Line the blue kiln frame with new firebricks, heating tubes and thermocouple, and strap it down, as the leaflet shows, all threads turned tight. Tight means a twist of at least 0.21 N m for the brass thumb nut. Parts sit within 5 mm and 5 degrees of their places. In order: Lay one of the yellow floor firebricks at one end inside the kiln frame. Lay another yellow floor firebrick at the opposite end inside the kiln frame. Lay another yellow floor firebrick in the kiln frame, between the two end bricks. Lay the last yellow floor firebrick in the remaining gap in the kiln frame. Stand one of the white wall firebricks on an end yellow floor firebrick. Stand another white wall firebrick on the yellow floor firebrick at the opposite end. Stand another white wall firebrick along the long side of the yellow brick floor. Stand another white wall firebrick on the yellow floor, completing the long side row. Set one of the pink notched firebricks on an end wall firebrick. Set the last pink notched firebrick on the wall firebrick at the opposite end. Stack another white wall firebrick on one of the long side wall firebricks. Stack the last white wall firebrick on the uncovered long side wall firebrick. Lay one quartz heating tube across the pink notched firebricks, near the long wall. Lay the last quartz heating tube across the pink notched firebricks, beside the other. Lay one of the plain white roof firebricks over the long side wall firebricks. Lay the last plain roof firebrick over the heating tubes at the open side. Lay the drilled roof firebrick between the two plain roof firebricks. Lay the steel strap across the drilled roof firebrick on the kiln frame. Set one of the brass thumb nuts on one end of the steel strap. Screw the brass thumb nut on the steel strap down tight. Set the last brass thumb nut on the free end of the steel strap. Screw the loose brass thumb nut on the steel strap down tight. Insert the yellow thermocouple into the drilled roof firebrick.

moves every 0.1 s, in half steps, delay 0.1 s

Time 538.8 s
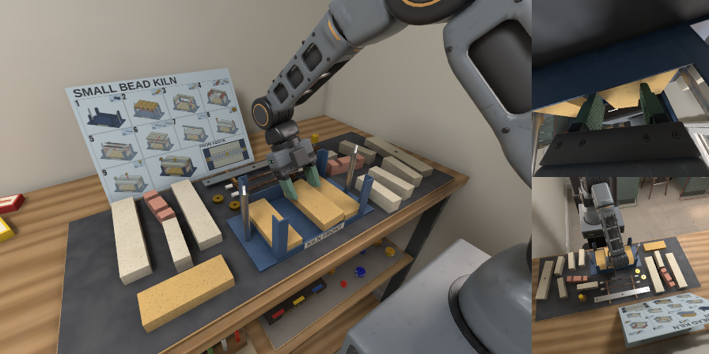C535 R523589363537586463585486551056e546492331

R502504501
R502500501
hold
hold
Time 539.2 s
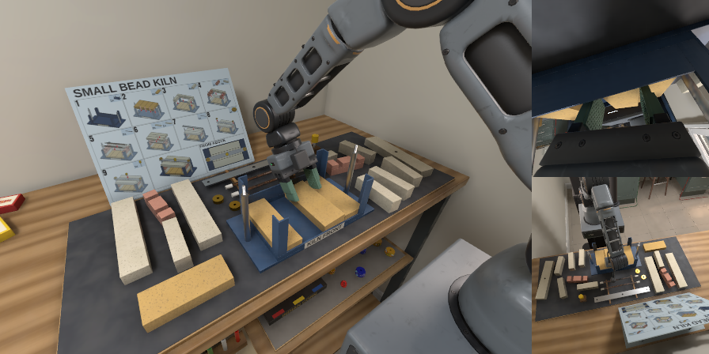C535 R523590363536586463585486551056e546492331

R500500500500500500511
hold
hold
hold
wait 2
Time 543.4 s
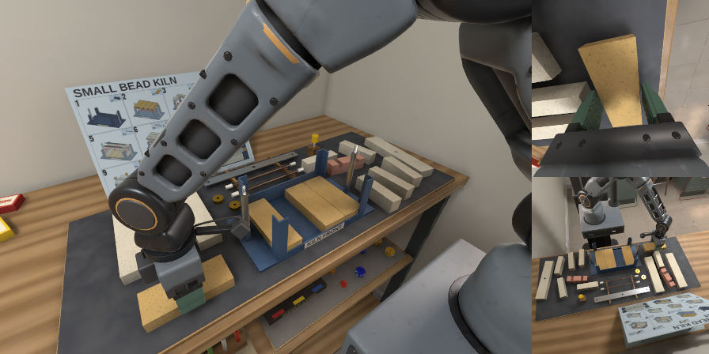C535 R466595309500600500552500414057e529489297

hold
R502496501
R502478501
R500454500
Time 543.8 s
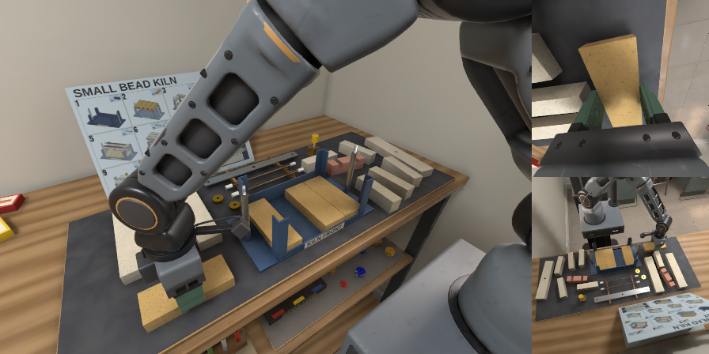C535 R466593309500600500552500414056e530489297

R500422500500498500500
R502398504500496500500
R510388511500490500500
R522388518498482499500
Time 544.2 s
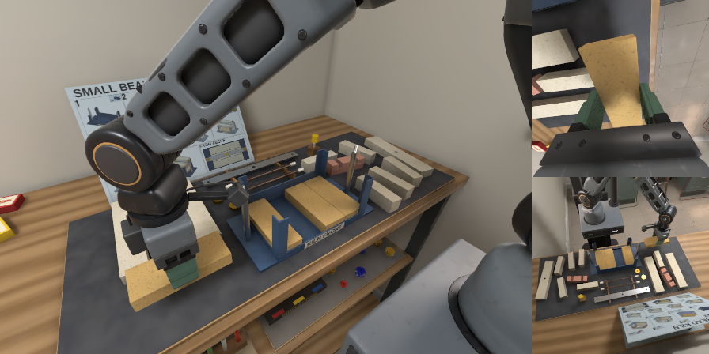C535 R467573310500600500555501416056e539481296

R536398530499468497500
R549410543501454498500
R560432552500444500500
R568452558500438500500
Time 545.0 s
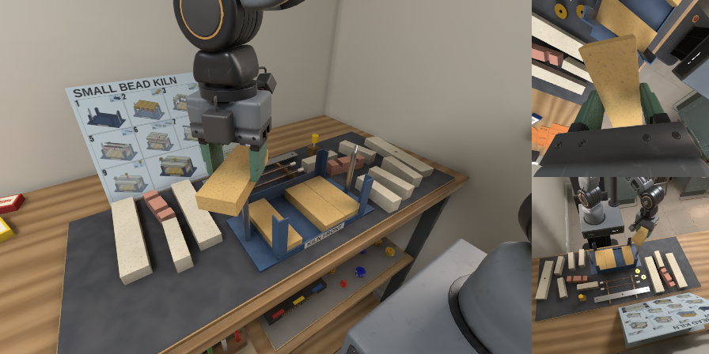C535 R493551331500600500599500484056e564470297

R570526562501434498500
R570538559501436498500
R569554557500438500500
R562568553500444500500
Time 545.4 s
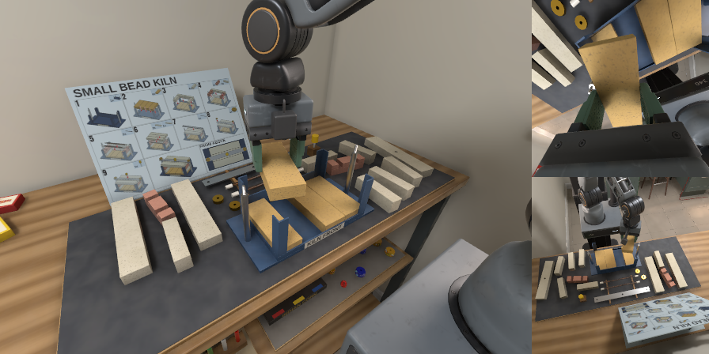C535 R508558344500600499595500532056e568470299

R545584538501458498500
R526592522503474499500
R511576509
R503552502500498500500
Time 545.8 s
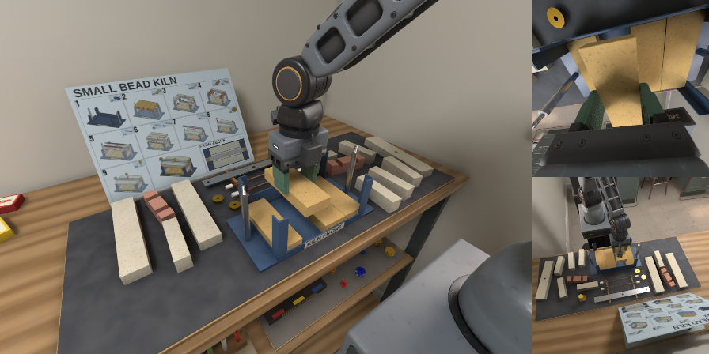C535 R515576349501600500586500552056e563472305

R502526501
R500508500500500500500
hold
hold
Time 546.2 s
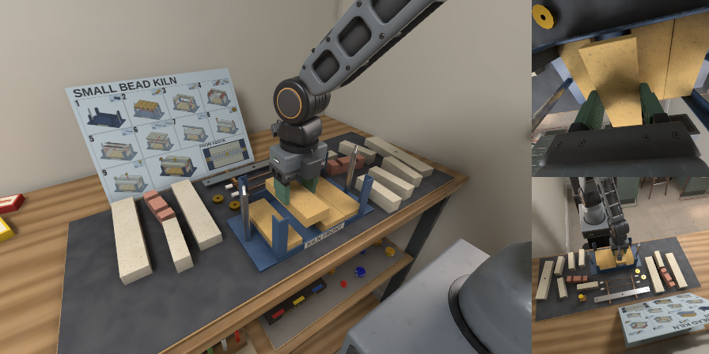C535 R515579349501600500586500552056e561473307

R500514500
R497526501
R496528502
R498524503
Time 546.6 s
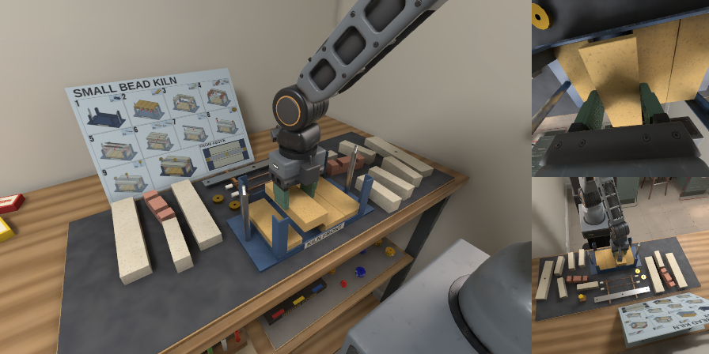C535 R514584349501600500586500552056e559474309

R501520503
R499518502
R499518502
R500518500
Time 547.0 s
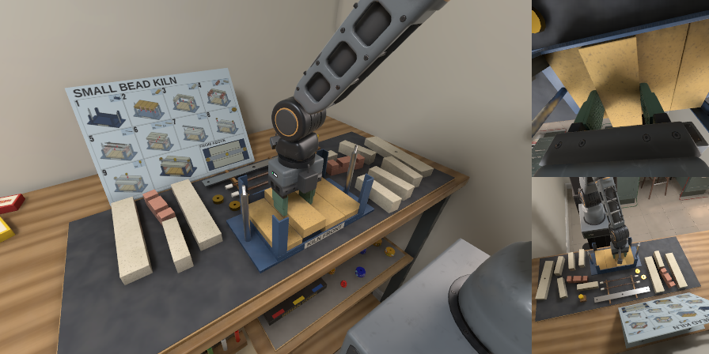C535 R514588350501600500586500552056e556476311

R501516498
R501512498
R500506500
hold
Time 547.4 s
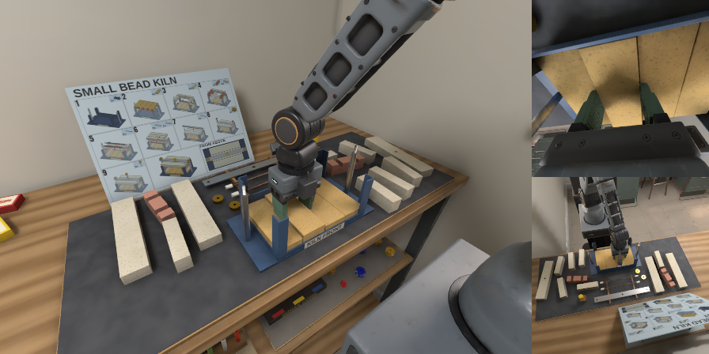C535 R514591350501600500586500552056e555477313

hold
hold
R500500500500500500510
hold
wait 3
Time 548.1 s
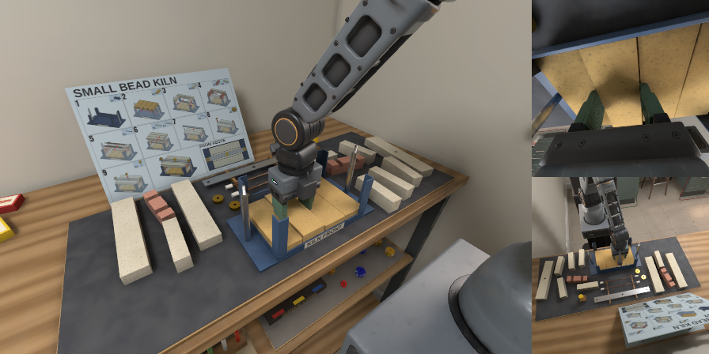C535 R514591350501600500586500552065e555477313

hold
R500488500
R500468500
R497440498
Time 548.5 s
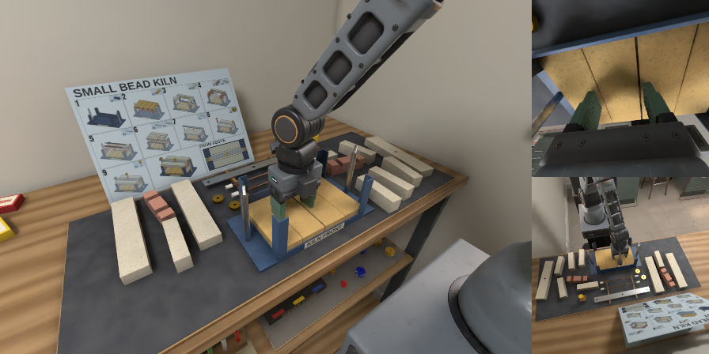C535 R514588350501600500586500552066e557476311

R488412497
R474396494498500499476
R454396487
R433412479
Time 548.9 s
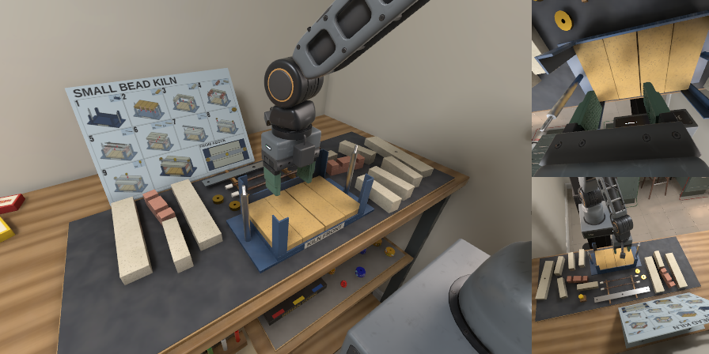C535 R509567348501600499586500552061e563472303

R411432473500502500500
R395460469
R387484467
R386508466
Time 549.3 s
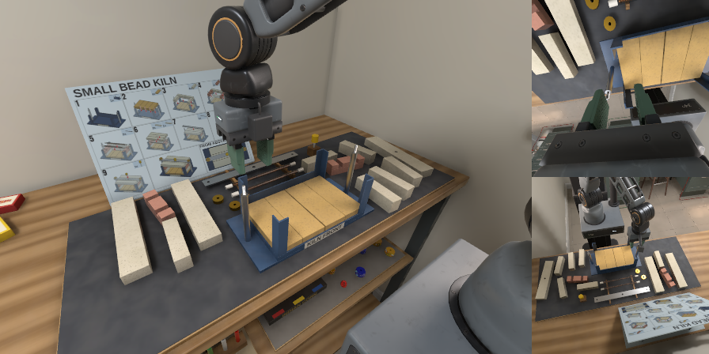C535 R487557342501600500586499551042e555475304

R387528467499502502500
R394546468
R402560470
R416576474502502501500
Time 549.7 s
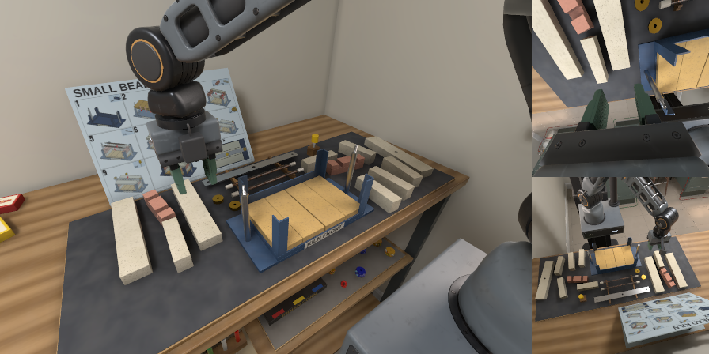C535 R464565335501600499587499550042e537485306

R435590480
R460586488
R484568495
R498540499
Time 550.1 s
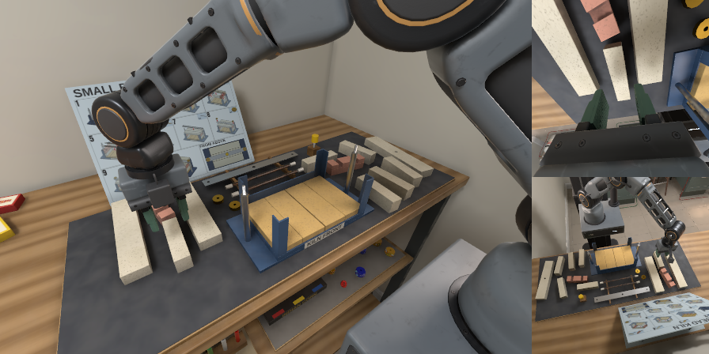C535 R455582332501600500587499549042e526495307

R500518500499500502500
hold
hold
R502500501
hold
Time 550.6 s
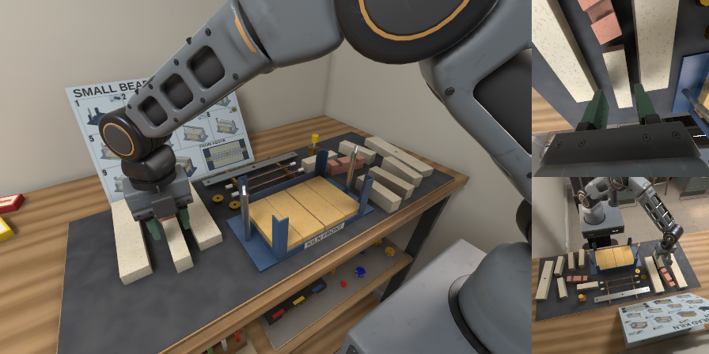C535 R455584332500600500587500549042e525496307

R500502500
R500514500
R502526501
R502532501
R500532500
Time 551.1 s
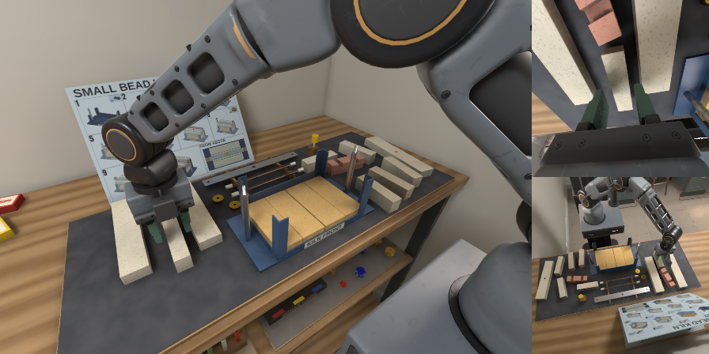C535 R455588333500600500587500549042e524498308

R500522500
R500514500500500500473
hold
hold
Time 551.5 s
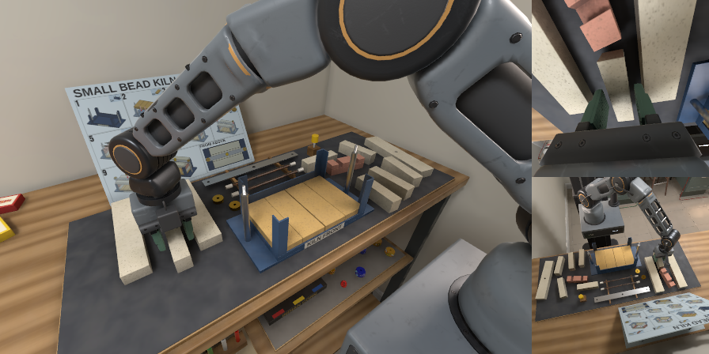C535 R455593333501600500587500549042e523499308

hold
hold
hold
hold
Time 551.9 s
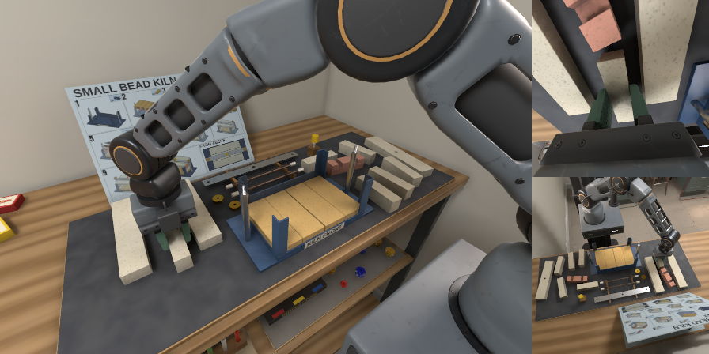C535 R455593333501600500587500549030e523499308

hold
R500496500
R500480500
R502456501
R511426502
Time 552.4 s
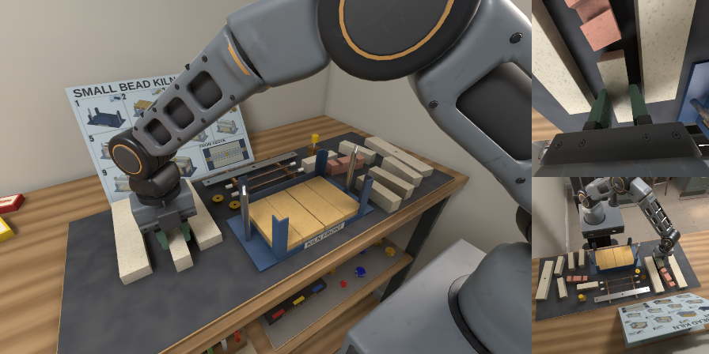C535 R455590333501600500587500549029e524497308

R520404505
R537396508499498502500
R555402509498498503500
R570410511497500505500
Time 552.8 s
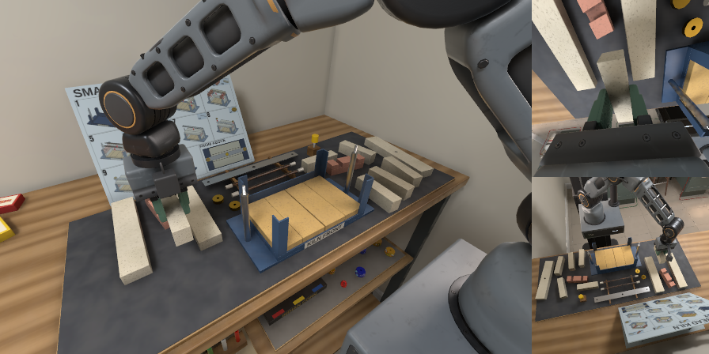C535 R461570334499600499587501550029e536485306

R581418515495500504500
R590430516494498506500
R597444517496498507500
R603470518496498507500
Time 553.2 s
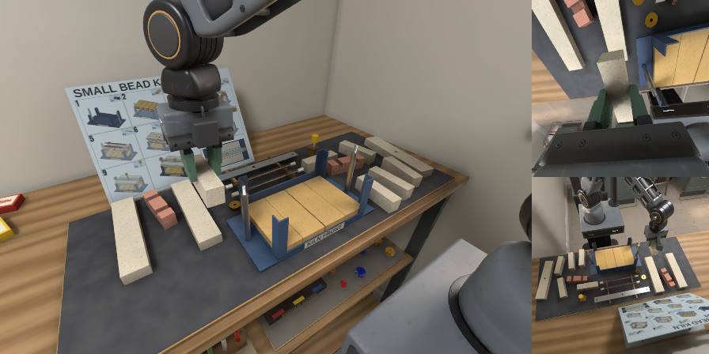C535 R479553337494600496586507550029e556474302

R603502518494498506500
R586544516495498504500
R566578511498500503500
R540598507
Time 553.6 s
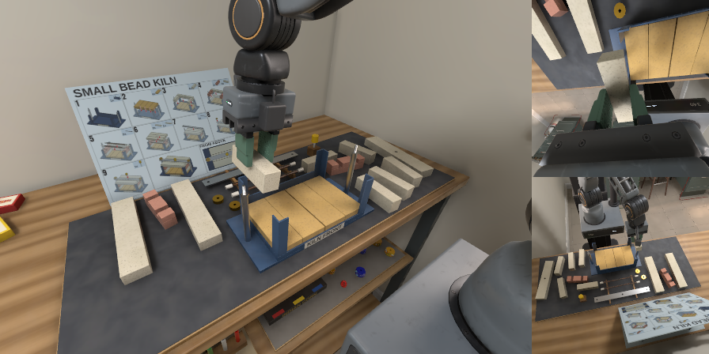C535 R499557340489599493585513551029e566470300

R521598503
R508578502
R502550501
R501524498
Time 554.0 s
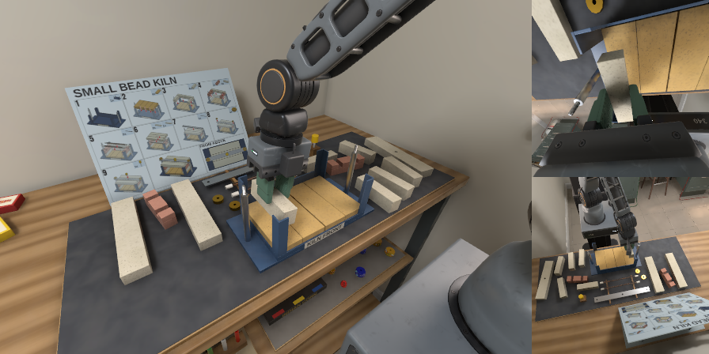C535 R503575341489599493585513551029e560473305

hold
hold
hold
R499512497500498500500
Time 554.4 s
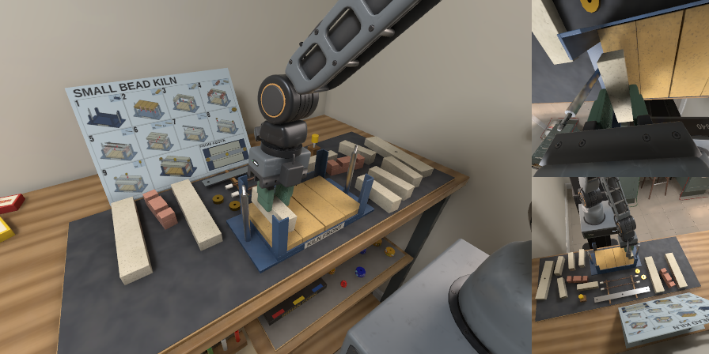C535 R503577340489599493585513551029e560473305

R497524494
R496528491
R498522492
R498514492
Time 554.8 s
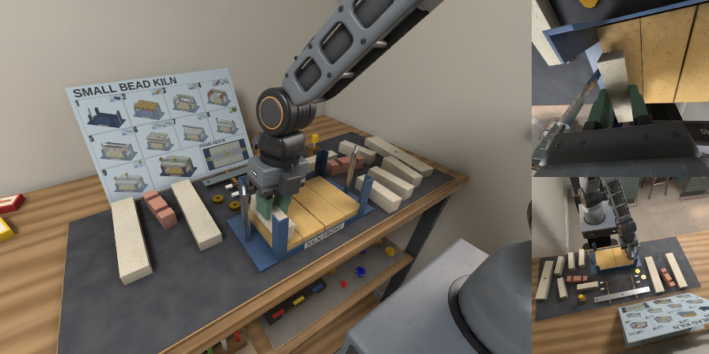C535 R502583339489599493585513552029e557474306

R497508494
R498504496
R498502499
R498502499499500502500
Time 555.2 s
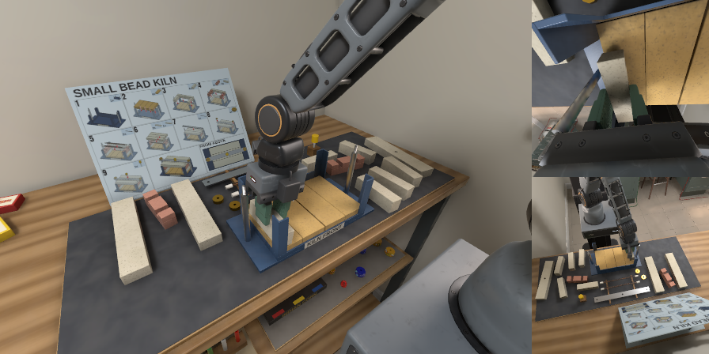C535 R502584338489599493585513552029e556475306

hold
R500500500
hold
R500500500500500500513
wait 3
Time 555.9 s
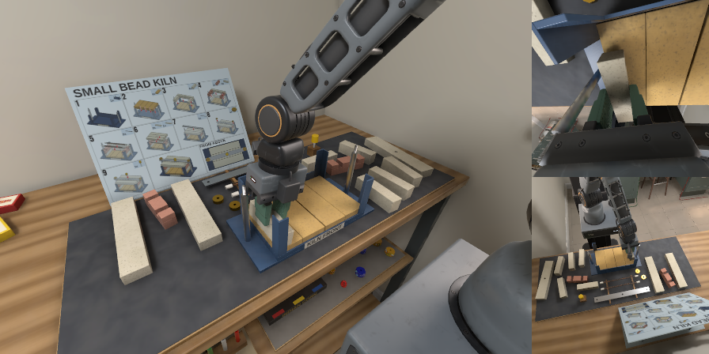C535 R502584338489599492584514552029e556475306

hold
hold
R500496500
R500482500
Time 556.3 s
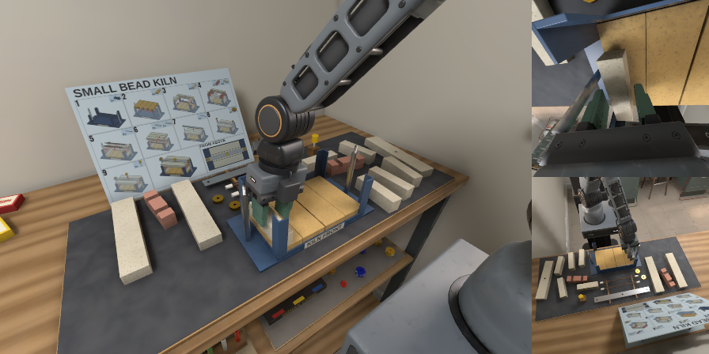C535 R502584338489599492584514552042e556475306

R505464503
R527450513501502498500
R555444525502502497500
R578448537502504497500
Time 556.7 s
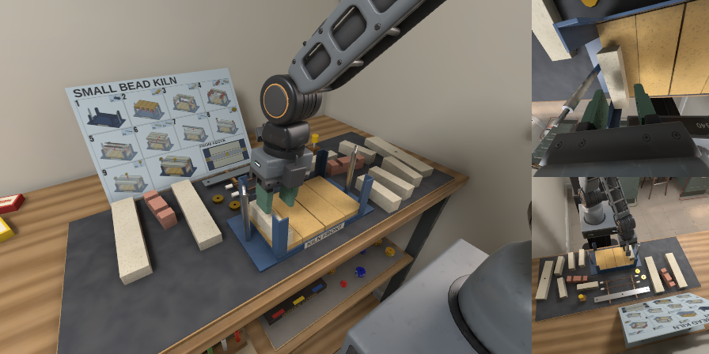C535 R508574340489599493585512551042e564471302

R592456545503504495500
R599464549502504492500
R602472548502504492500
R605482550503504495500
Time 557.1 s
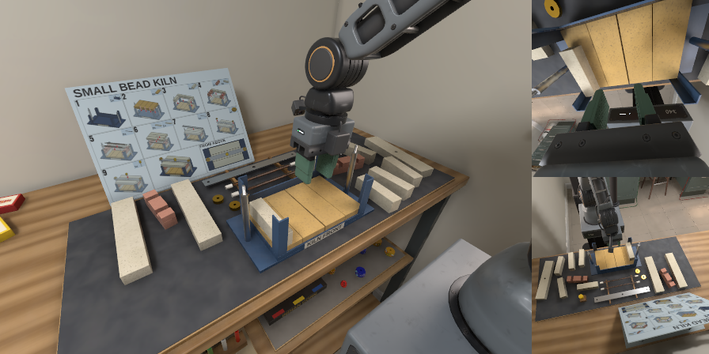C535 R528566350493600495587508548042e575469297

R605490550503504495500
R607500551502504492500
R605512550504504493500
R602528548504504493500
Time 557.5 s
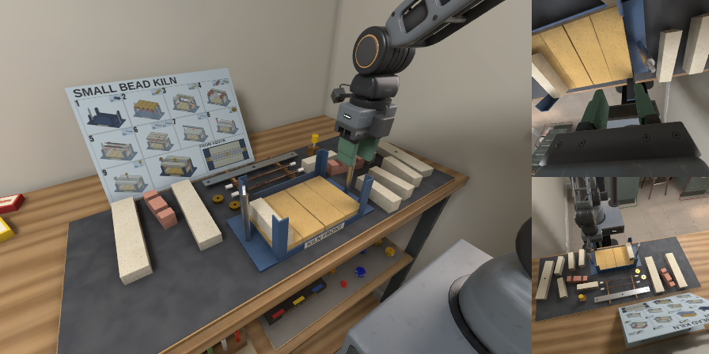C535 R551565361496600497589505546042e579468297

R596544547504504493500
R577566538504504493500
R557578526
R531568514
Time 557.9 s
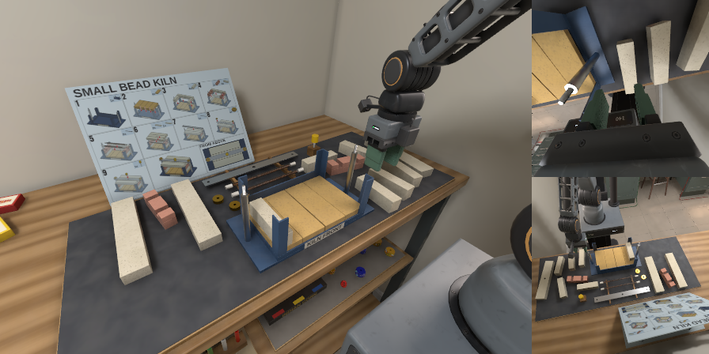C535 R568578369499600499590501544042e579470308

R513548505
R503526502501500498500
R500508500
hold
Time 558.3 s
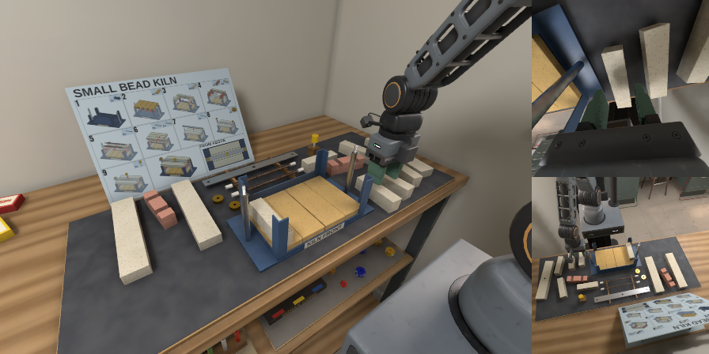C535 R570584369500600500590500544042e578472313

hold
R500514500
R498528499
R498534499
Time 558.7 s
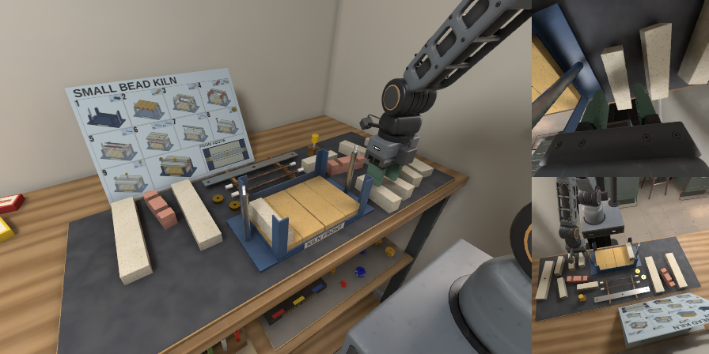C535 R569587369500600500590500544042e578473315

R500530500
R500522500
R500514500500500500473
hold
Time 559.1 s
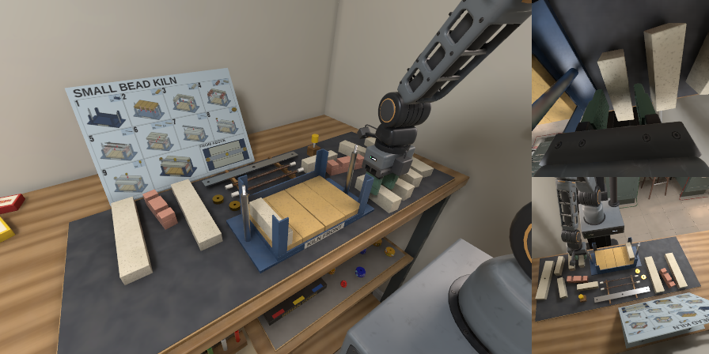C535 R569592369500600500590500544042e577475319

R500502500
hold
hold
hold
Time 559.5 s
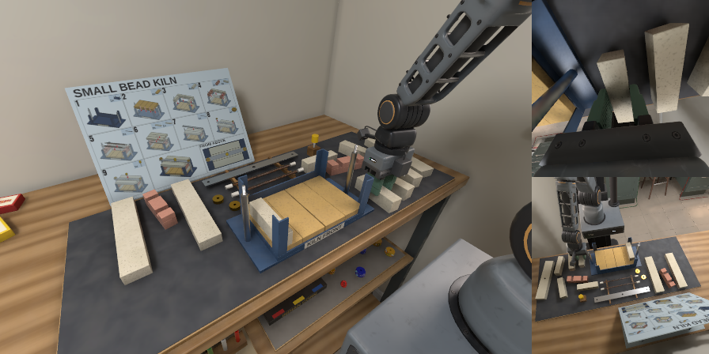C535 R569593369500600500590500544030e577475320

R500496500
R500476500
R500452500
R498418499
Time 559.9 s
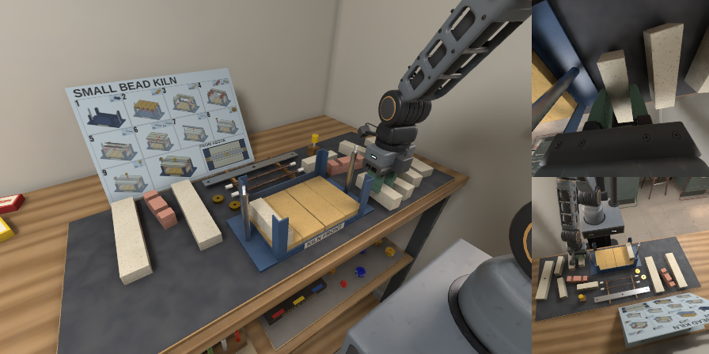C535 R569588369500600500590500544029e578473315

R494392499
R485380498499498497500
R475380495500498496500
R457388491503496495500
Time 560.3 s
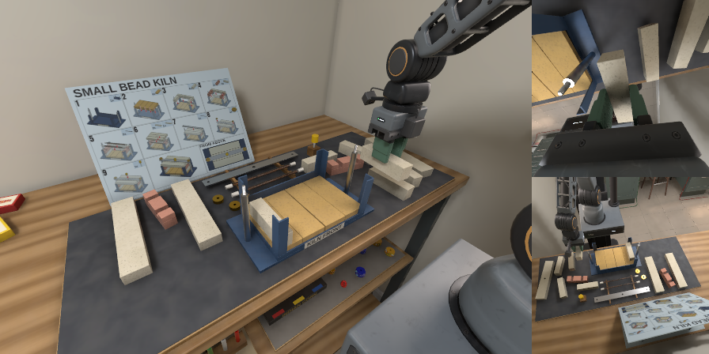C535 R566563369502600500590498544029e580468298

R439402485504494493500
R421438481505492491500
R410482480506492490500
R415536483503492490500
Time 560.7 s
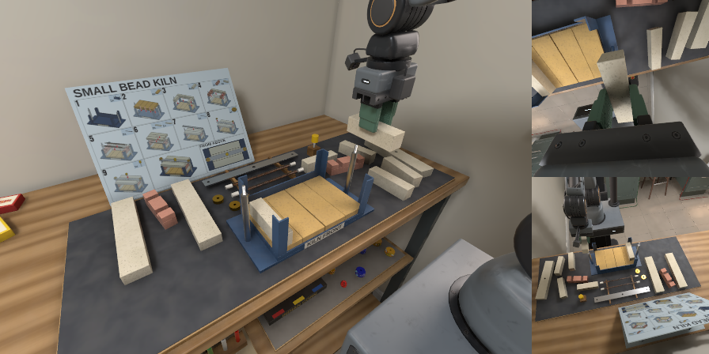C535 R550549365509599505587490549029e580468292

R432580486502494492500
R459606490
R484610495503498499500
R497588498
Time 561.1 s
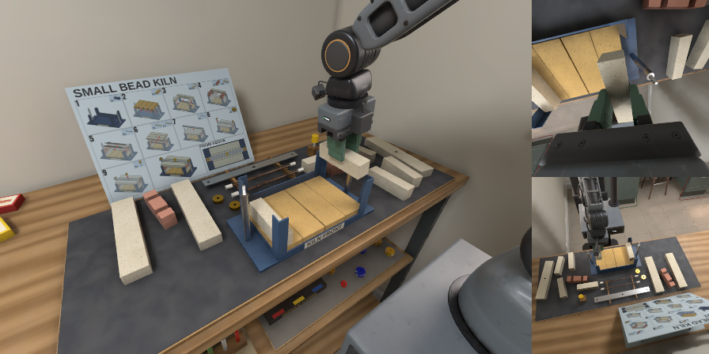C535 R541569363513599507585486551029e572470303

R498560499
R501530498
hold
hold
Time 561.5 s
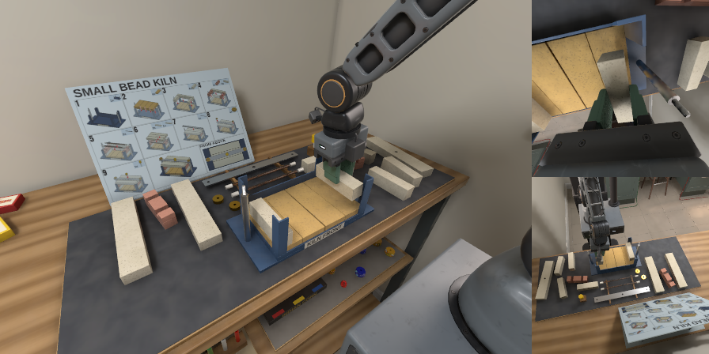C535 R541577362512599507584486552029e570471307

hold
R504514500
R507526500
R509528501
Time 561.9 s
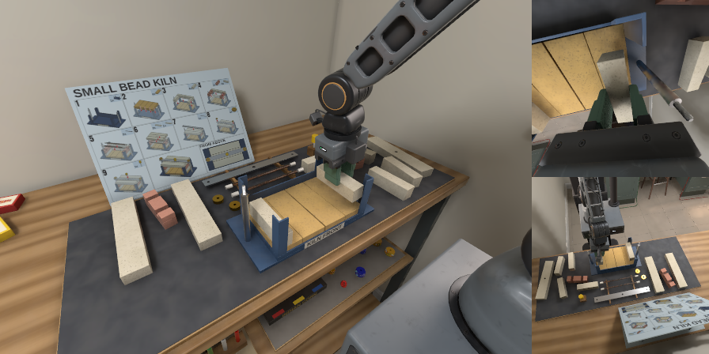C535 R541580362512599507584486552029e569472308

R510522499
R510514499
R507508500
R504504500
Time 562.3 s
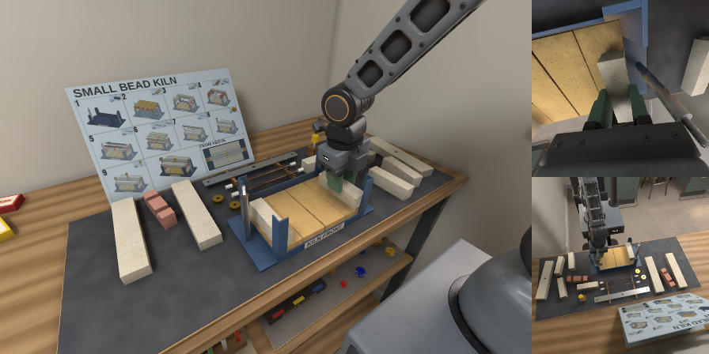C535 R543584362512599507585486552029e568472310

R502502501
hold
hold
R502502501500500500513
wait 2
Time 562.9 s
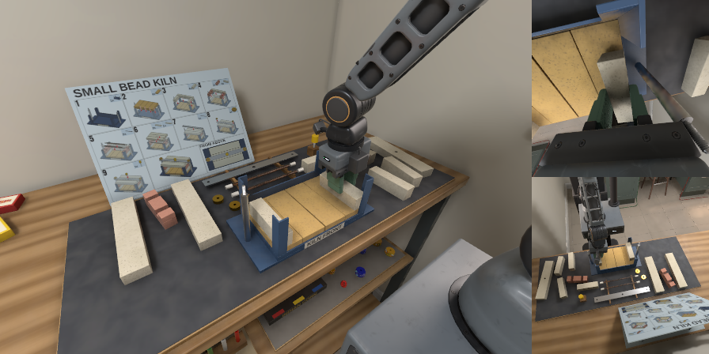C535 R543584362512599507585486551029e568472310

hold
R500500500
hold
R500496500
R500476500
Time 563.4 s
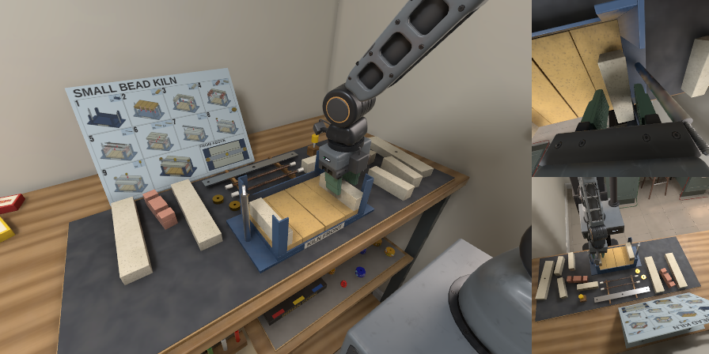C535 R544584363512599507585486551042e568472310

R500452500
R500420500
R502396501
R510388506
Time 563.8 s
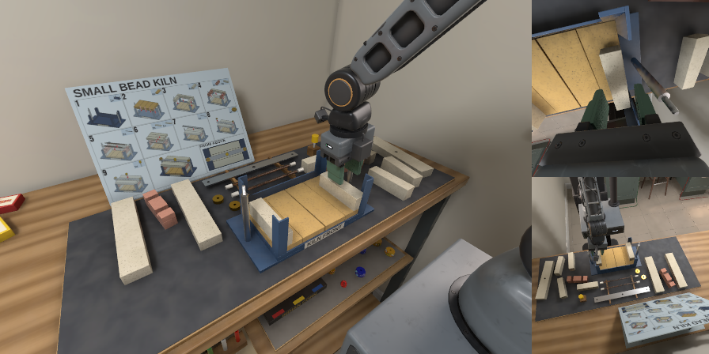C535 R544571363512599507585486551042e574469301

R525398512497500501500
R550434525495500504500
R573476534496500507500
R587520542496500507500
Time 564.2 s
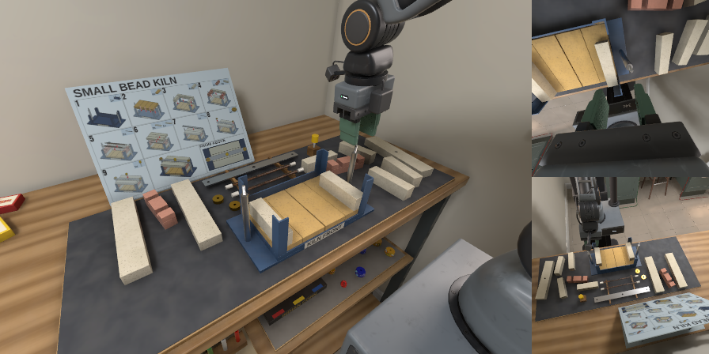C535 R551553366510599505585489552042e580468294

R590552544496500507500
R590576541496500507500
R583586537496500507500
R571592533496500507500
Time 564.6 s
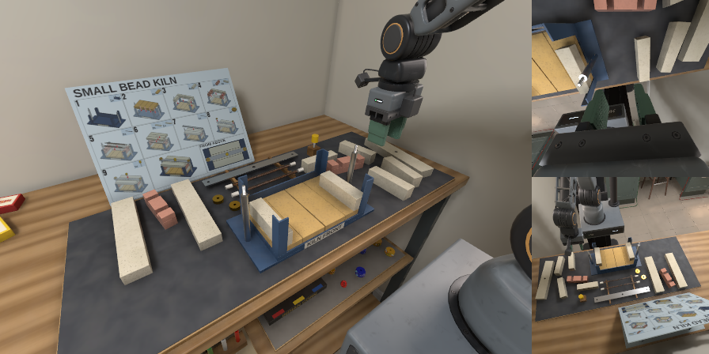C535 R570565375504600502585496552042e580470306

R558592527
R539576516499500502500
R521554508
R508528502
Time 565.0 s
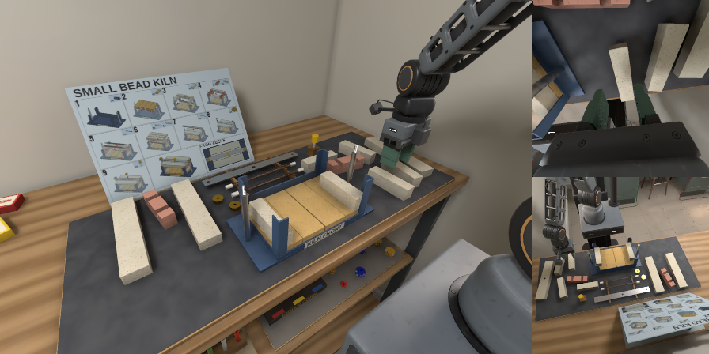C535 R581582380500600499585500552042e582474319

hold
hold
R500500500
R502504501
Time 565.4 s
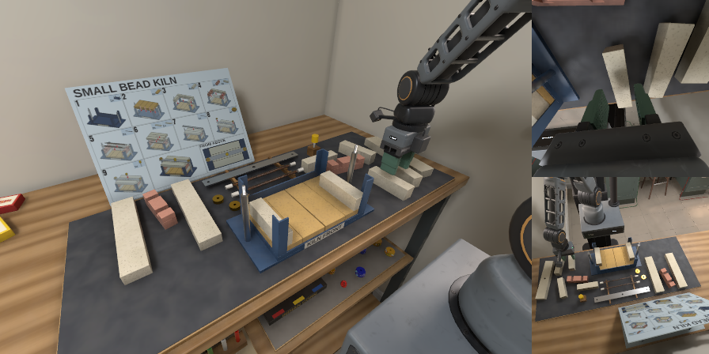C535 R582584380500600500585500552042e582475320

R500514500
R500526500
R500532500
R500532500
